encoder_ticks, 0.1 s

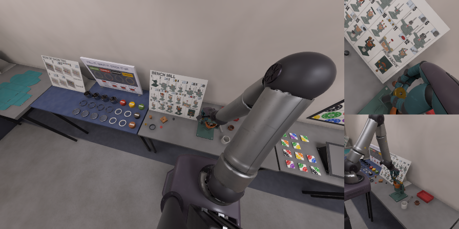R joints 7 34 10 131 -19 -20 0, 453 60 1010, 0 0 -100, 95 32 0, 16, tips 21 30 124, 24 60 125, 6 63 125, -10 43 56, -22 42 51. Torso joints 846. Base. Camera 8 173 1716, 50 13 -85, 26 -97 0
2133,2431,2160,3536,1837,1816,2045,16,21,30,124,24,60,125,6,63,125,-10,43,56,-22,42,51,846,0,0,2048

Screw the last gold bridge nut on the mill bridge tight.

2132,2429,2156,3537,1842,1817,2045,3,21,30,124,25,60,125,6,62,125,-10,43,56,-21,41,51,846,0,0,2048
